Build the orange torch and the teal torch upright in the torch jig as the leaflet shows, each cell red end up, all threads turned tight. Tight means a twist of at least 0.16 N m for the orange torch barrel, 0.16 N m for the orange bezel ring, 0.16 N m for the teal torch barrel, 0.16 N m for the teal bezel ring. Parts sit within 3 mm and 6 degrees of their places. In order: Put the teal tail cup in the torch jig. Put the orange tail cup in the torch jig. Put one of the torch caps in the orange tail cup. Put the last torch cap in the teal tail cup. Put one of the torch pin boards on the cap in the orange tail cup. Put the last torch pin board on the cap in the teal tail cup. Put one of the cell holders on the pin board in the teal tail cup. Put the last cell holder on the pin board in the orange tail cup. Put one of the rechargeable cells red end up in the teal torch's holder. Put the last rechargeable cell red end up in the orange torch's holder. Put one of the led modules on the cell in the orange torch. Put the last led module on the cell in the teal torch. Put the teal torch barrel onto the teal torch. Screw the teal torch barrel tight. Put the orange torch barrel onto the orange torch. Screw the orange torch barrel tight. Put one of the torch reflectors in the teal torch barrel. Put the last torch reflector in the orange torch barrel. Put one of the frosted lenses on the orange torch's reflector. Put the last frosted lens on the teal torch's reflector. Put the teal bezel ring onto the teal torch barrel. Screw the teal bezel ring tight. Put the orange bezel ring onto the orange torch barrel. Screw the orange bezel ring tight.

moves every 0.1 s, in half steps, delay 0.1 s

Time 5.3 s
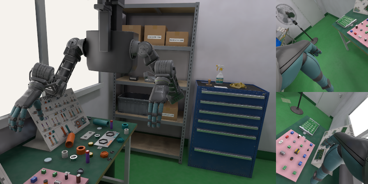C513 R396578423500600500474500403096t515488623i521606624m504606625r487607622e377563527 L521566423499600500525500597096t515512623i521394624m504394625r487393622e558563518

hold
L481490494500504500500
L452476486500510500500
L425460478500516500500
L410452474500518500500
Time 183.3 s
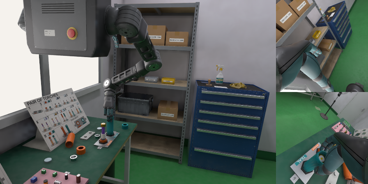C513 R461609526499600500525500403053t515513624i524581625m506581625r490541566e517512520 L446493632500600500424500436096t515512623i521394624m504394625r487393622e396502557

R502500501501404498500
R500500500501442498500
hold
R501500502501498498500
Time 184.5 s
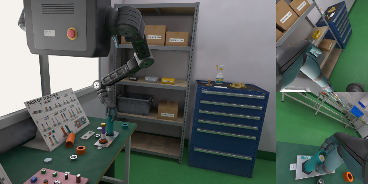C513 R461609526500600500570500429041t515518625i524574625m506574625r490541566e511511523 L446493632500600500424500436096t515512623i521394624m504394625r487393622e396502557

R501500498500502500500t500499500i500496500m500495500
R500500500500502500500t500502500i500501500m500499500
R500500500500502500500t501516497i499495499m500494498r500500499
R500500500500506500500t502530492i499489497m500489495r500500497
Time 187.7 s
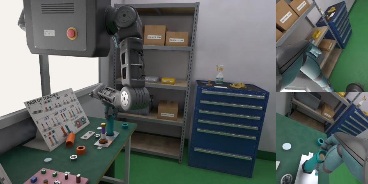C513 R461609527498600500570501571034t516521624i524570625m506571625r490543556e494550435 L446493632500600500424500436096t515512623i521394624m504394625r487393622e396502557

R499500502501538496500
R501500498501510498500
hold
hold
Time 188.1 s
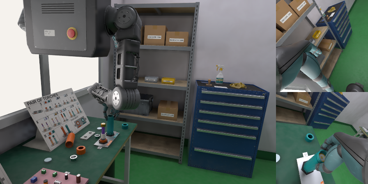C513 R461609527499600500586500551034t516521624i524570625m506571625r490543556e490551438 L446493632500600500424500436096t515512623i521394624m504394625r487393622e396502557

R499500502t503532489i498484495m500484494
Rt501515497i499493499m500493498
R499500502500498500500t500499500i500501500m500501500
Rt500498500i500503500m500503500
R500500500500498500500t500496500i500505500m500504500
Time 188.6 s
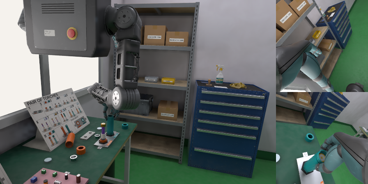C513 R461609527499600500586501551038t515519625i524572625m506572625r490543556e491551438 L446493632500600500424500436096t515512623i521394624m504394625r487393622e396502557

R500500500500492500500t500491500i500511500m500510500r500499503
R499500502500458500500i500507500m500508500r500498506
R499500502501420498500t500495500r500497507e602488494
R502500501501398498500t499500500m501501500r500498506
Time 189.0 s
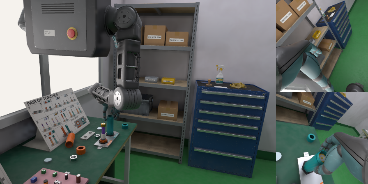C513 R461609527500600500574501567055t515511625i524581625m506581625r490542560e500550437 L446493632500600500424500436096t515512623i521394624m504394625r487393622e396502557

R500500500500394500500t500502500r500499504
R496498499499392502500e634460526
R496498499499392502500t500501500
R500498500499392502500
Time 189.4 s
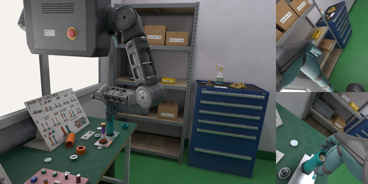C513 R461609527501600500509500600054t515512625i524581625m507581625r490540565e527543442 L446493632500600500424500436096t515512623i521394624m504394625r487393622e396502557

R498500499499392502500r500500501e610436580
R496500499499394502500
R501500498499400502500
R501498498499406502500
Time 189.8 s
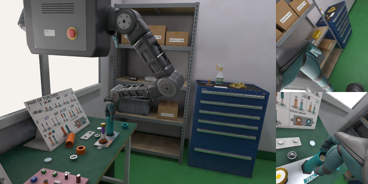C513 R460610527501600500438501579054t515512625i524581625m507581625r490540566e546530460 L446493632500600500424500436096t515512623i521394624m504394625r487393622e396502557

R501498498499412502500
R500500500498418501500
R502500501498420499500
R500498500498420499500
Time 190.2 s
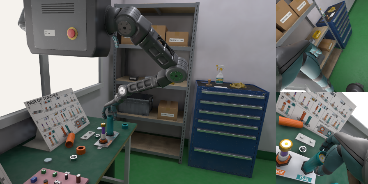C513 R460610526501600500406501535054t515512625i524581625m507581625r490540566e551520477 L446493632500600500424500435096t515512623i521394624m504394625r487393622e396502557

R500500500498416499500
R498500499498408501500
R499500498498402501500e455498568
R499498498498396499500
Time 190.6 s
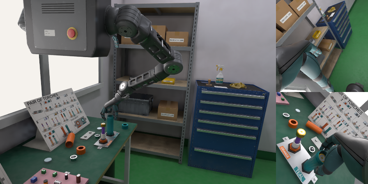C513 R461610526501600501405501468054t515512625i524581625m507581625r490540566e545514497 L446493632500600500424500436096t515512623i521394624m504394625r487393622e396502557

R501498498500392500500
R501500498498390499500e428496571
R501500498499392498500
R499498502499392498500
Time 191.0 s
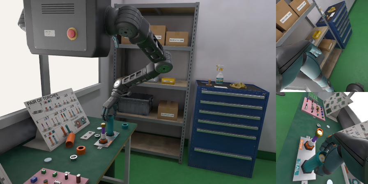C513 R461610526500600501453500412054t515512625i524581625m507581625r490540566e531514511 L446493632500600500424500436096t515512623i521394624m504394625r487393622e396502557

R500500500499392498500e424490553
R502500501501390498500
R502500501501390498500
R502500501501392498500
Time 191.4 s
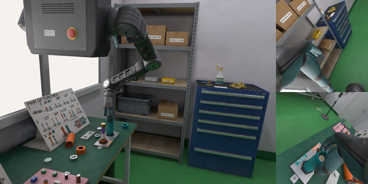C513 R461609526499600501527501404054t515512625i524581625m507581625r490540566e517512520 L446493632500600500424500436096t515512623i521394624m504394625r487393622e396502557

R499500502499408498500e455496518
R499498502499448498500
hold
hold
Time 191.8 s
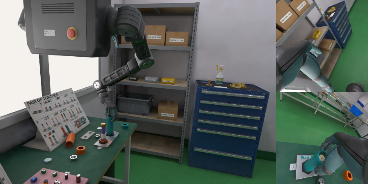C513 R461609526499600500571500429054t515512625i524581625m507581625r490540566e511511523 L446493632500600500424500436096t515512623i521394624m504394625r487393622e396502557

R500500500502500501500
hold
R500500500500500500500
R500500500t500505500i500495500m500495500
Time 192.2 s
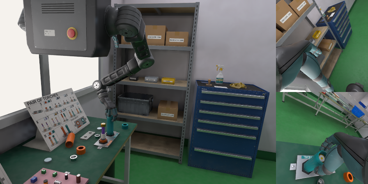C513 R462609526500600501571501430054t515512625i524581625m507581625r490540566e511511523 L446493632500600500424500436096t515512623i521394624m504394625r487393622e396502557

hold
R501500498500502500500t500505500i500495500m500495500
Rt500504500i500495500m500495500
R500500500500502500500t500504500i500495500m500495500
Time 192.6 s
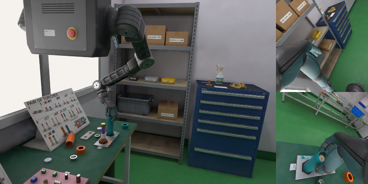C513 R462609526500600500571500430044t515517625i524576625m507576625r490540566e511511523 L446493632500600500424500436096t515512623i521394624m504394625r487393622e396502557

R500500500500502500500t500499500i500496500m500495500
Ri500496500m500495500
R500500500500502500500t500505499i500499500m500498499
R500500500500502500500t501521496i499494499m499494498r500500498
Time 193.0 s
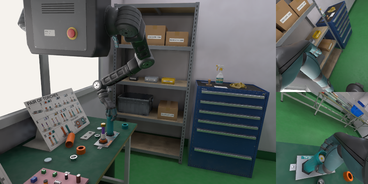C513 R462609526500600500570500429040t515516625i524571625m507570626r490540566e511511523 L446493632500600500424500436096t515512623i521394624m504394625r487393622e396502557

R500502500500502500500t503533491i498488497m499489496r500500497
R500500500500510500500t504536488i498484495m499484494
R500500500500526500500t504534489i498483495r500500497
R500500500500550500500t504535488i498481494m500481493r500500497
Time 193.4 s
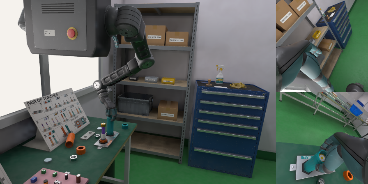C513 R461609526500600500568500426035t515521624i524571625m506571625r490540564e512512522 L446493632500600500424500436096t515512623i521394624m504394625r487393622e396502557

R500500500500580500500i498482495
R499500498500602500500m500482493r500501497
R499500498500610500500e567516455
R499500498499612502500
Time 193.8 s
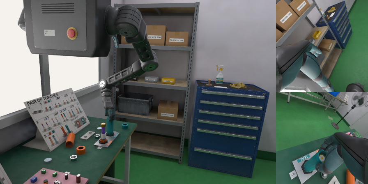C513 R461609526500600501523500403035t515521624i525570625m506571625r490540560e519515517 L446493632500600500424500436096t515512623i521394624m504394625r487393622e396502557

R498500499499612502500r500501497
R500500500499612502500e575506436
R498500501501610502500
R498500501502610501500r500501499
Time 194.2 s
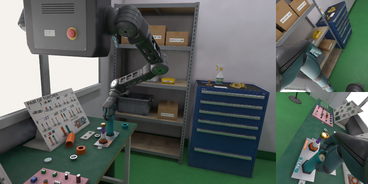C513 R461609526501600500438500421035t515521624i525570625m507571625r490542557e538517502 L446493632500600500424500436096t515512623i521394624m504394625r487393622e396502557

R498502499502612501500e563496425
R498500501501610502500
R498500501501602502500e540516412
R496500499501594502500e520544387
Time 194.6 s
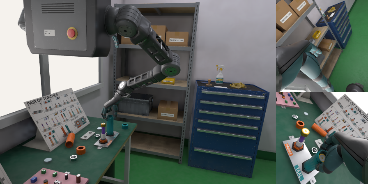C513 R461610526501600500402501479035t515521624i525570625m507571625r490543556e547517491 L446493632500600500424500436096t515512623i521394624m504394625r487393622e396502557

R498500499501590502500e503552380
R498500499502586501500
R498500501502586501500
R498500501502592501500
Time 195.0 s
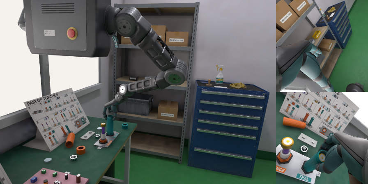C513 R461610526500600499409501542035t515521624i525570625m507571625r490543556e549526469 L446493632500600500424500436096t515512623i521394624m504394625r487393622e396502557

R498500501502596501500
R498502501502602499500
R499500504502608499500
R501500502502612499500
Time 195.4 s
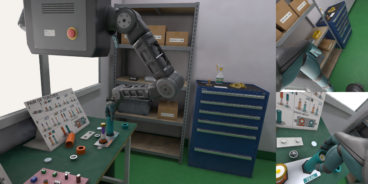C513 R461610527499600499455501590035t515521624i525570625m507571625r490543556e536537446 L446493632500600500424500436096t515512623i521394624m504394625r487393622e396502557

R501502502501614498500t505535488i497482495
R501502502501614498500e337536453
R500502500501614496500e359526490
R501502498499612496500e404524537
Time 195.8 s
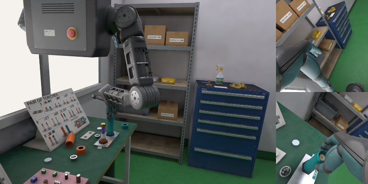C513 R461610527498600499542501591035t515521624i525570625m507570625r490543556e500548430 L446493632500600500424500436096t515512623i521394624m504394625r487393622e396502557

R500500500499604498500e424520555
R501500502501568498500
hold
hold
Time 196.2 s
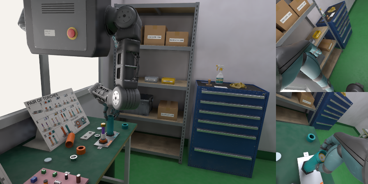C513 R461610527499600500585501553035t516521624i525570625m507570625r490543556e490551437 L446493632500600500424500436096t515512623i521394624m504394625r487393622e396502557

R500500500499500498500
hold
hold
Rt503528492i497486496m499487496
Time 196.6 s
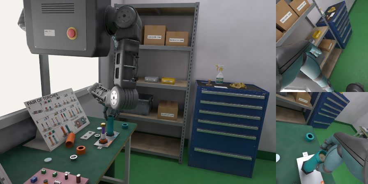C513 R461610527499600500586501550035t516521624i525570625m507570625r490543556e489551437 L446493632500600500424500436096t515512623i521394624m504394625r487393622e396502557

R499500502t501510498i499495499m500496499
Rt500499500i500501500m500501500
R499500502500498500500t500497500i501503500m501503500
Rt500496500i500505500m500505500
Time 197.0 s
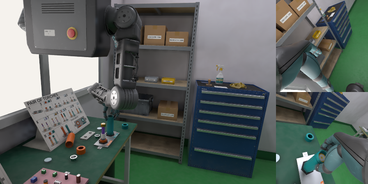C513 R461610527500600500586501551038t516518624i524571625m506571625r490543556e489551437 L446493632500600500424500436096t515512623i521394624m504394625r487393622e396502557

R500500500500490500500t500492500i500510500m500511500r500498504
R499500502500458500500t499493500i499508500m500508500r500497506
R499500502500420500500t499497500m500504500r500498507e600490492
R500500500501400498500r500499506
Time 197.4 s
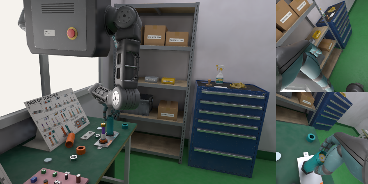C513 R461610527499600500580501561054t516512624i524580625m507581625r490541559e493550436 L446493632500600500424500436096t515512623i521394624m504394625r487393622e396502557

R498500499500394500500t500502500e638472511
R496498501499392502500
R498498501499390502500
R498498499501390502500e627444564
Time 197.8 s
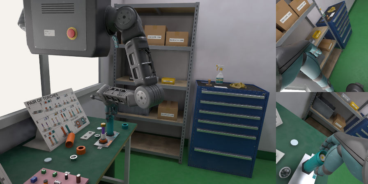C513 R461610527501600499519501598054t515512624i524581625m507581625r490540565e519545438 L446493632500600500424500436096t515512623i521394624m504394625r487393622e396502557

R496498499499392502500r500500501
R500498500499396502500
R498498501499400502500
R500500500499406502500
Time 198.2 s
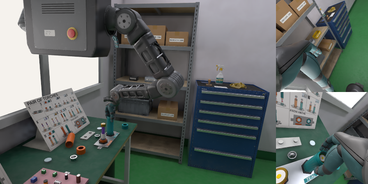C513 R460610527501600500439501579053t515513624i524581625m507581625r490540566e545531459 L446493632500600500424500435096t515512623i521394624m504394625r487393622e396502557

R500498500499412502500
R502498501499416502500
R502498501498418501500
R500500500498420499500
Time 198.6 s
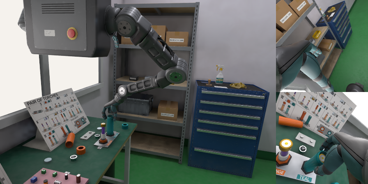C513 R460610526501600501404501529053t515513624i524581625m507581625r490540566e551518481 L446493632500600500424500436096t515512623i521394624m504394625r487393622e396502557

R500500500500416500500e477472585
R499500498498406499500
R500498500498398499500
R498498499498394499500
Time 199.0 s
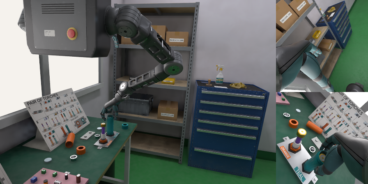C513 R461610526501600501406501467053t515513624i524581625m507581625r490540566e544515497 L446493632500600500424500436096t515512623i521394624m504394625r487393622e396502557

R498498499498392499500
R500498500498392499500e427496573
R500500500498392499500
R502500501501392498500
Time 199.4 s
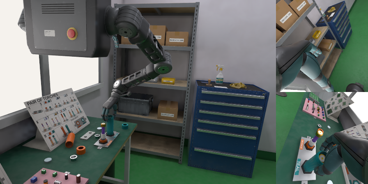C513 R461610526500600501446500416053t515513624i524581625m507581625r490540566e534515507 L446493632500600500424500436096t515512623i521394624m504394625r487393622e396502557

R500500500501392498500e423488557
R502500501501392498500
R501498502501390498500
R501500502501390496500
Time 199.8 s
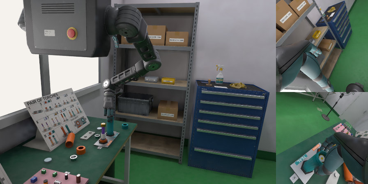C513 R461610526499600500528501404053t515513624i524581625m507581625r490540566e517513520 L446493632500600500424500436096t515512623i521394624m504394625r487393622e396502557

R499500502501410496500
R499500502501452498500
hold
hold
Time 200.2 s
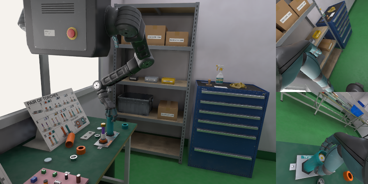C513 R461610526499600500571501430053t515513624i524581625m507581625r490540566e511511523 L446493632500600500424500436096t515512623i521394624m504394625r487393622e396502557

hold
Rt500505500i500495500m500495500
hold
R500500500500502500500t500505500i500495500m500495500
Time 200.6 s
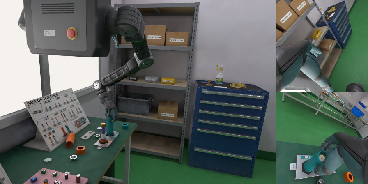C513 R461610526500600500571500430049t515515624i524579625m507578625r490540566e511511523 L446493632500600500424500436096t515512623i521394624m504394625r487393622e396502557

Rt500504500i500495500m500495500
R500500500500502500500t500504500i500495500m500495500
R500500500500502500500t500499500i500495500m500495500
R500500500500502500500i500496500m499500500
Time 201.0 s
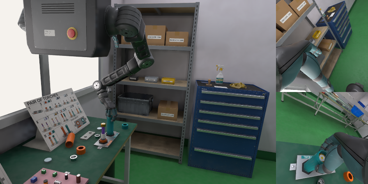C513 R461610526500600500570500429039t515518625i524573625m507573625r490540566e511511523 L446493632500600500424500436096t515512623i521394624m504394625r487393622e396502557

R500500500500502500500i500495500m500501500
R500500500500502500500t500501500i500501500m500499500
R500500500500506500500t501514498i499495499m500493498r500501498
R500500500500522500500t502522496i499491498m500489497r500500497
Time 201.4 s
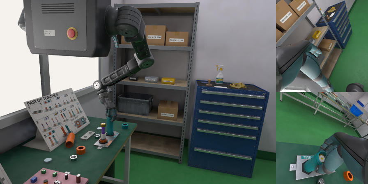C513 R461610526500600500569500428040t515516625i524571625m506572625r490540566e511511523 L446493632500600500424500436096t515512623i521394624m504394625r487393622e396502557

R500500500500542500500t501519496i499491498m500491497
R501500498500568500500t502521495i499490497m500489496r500500497
R498500499500588500500t502524494i498488497m499488496r500500497
R498500499500598500500t503524494
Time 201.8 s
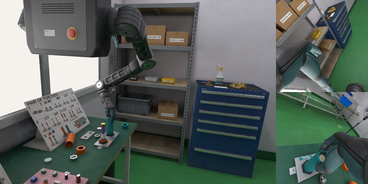C513 R461610526500600500539500408036t514520624i524570625m507571625r490540562e518514518 L446493632500600500424500436096t515512623i521394624m504394625r487393622e396502557

R498500499499602502500t503526493i498487497m499487496r500501497e564510458
R498500499501602502500t504528492i498486496m500486495
R500500500500602500500t504531490i498484495m500484494r500501497
R498500499500600500500t504533489i498483495m500483494r500501497
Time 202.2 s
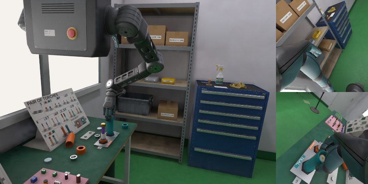C513 R461610526500600501468501405035t514520624i524570625m506571625r490541559e531517509 L446493632500600500424500436096t515512623i521394624m504394625r487393622e396502557

R498500499501600502500e568502436
R500500500501602502500r500501498
R499500502501602502500t505533489r500501499
R499500502500600500500
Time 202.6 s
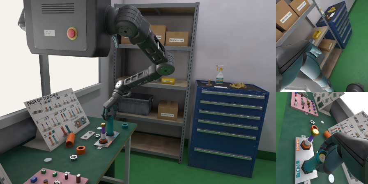C513 R461610526501600500418501443034t514520624i525569625m506571625r490542556e541517499 L446493632500600500424500436096t515512623i521394624m504394625r487393622e396502557

R498500501500600500500
R498500501501594502500e527526408
R498500499501586502500e514542396
R499500498502582501500
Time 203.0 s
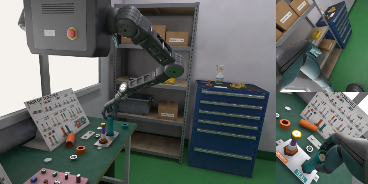C513 R460610527500600499401500517034t515520624i525569625m506570625r490543556e550521478 L446493632500600500424500436096t515512623i521394624m504394625r487393622e396502557

R498500501502584499500
R498500501502588501500
R498500501502594501500
R501500502502594499500
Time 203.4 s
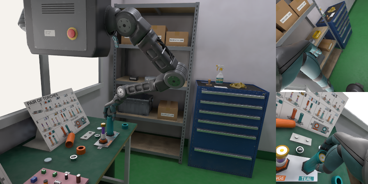C513 R460610527500600499423501564035t515520624i525569625m506570625r490543556e547529463 L446493632500600500424500436096t515512623i521394624m504394625r487393622e396502557

R501500502502576499500
R501500502501556498500
R501500502501544498500
R499500502501542498500
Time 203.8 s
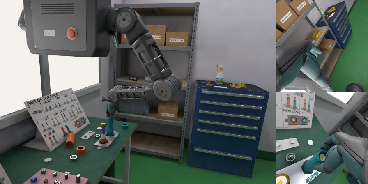C513 R461610527499600499467501595035t515520624i525569625m506570625r490543556e535539445 L446493632500600500424500436096t515512623i521394624m504394625r487393622e396502557

R498500499501542498500
R500500500501542498500
R500500500500542500500
R502500501500538500500t508533489m499482493
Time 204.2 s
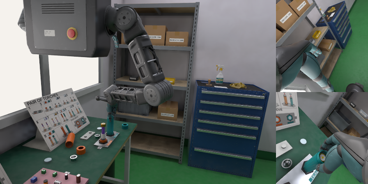C513 R461610527500600499500501600034t512521624i525569625m507571625r490543556e521544437 L446493632500600500424500436096t515512623i521394624m504394625r487393622e396502557

R500500500501530498500
R502500501501520498500
R500500500500516500500t511533489
R500500500500496500500
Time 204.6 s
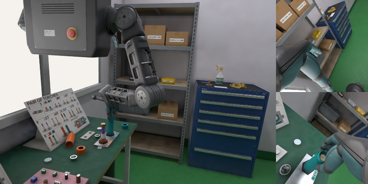C513 R461610527500600499519501598034t511521624i525569625m507571625r490543556e515546434 L446493632500600500424500436096t515512623i521394624m504394625r487393622e396502557

hold
hold
hold
hold
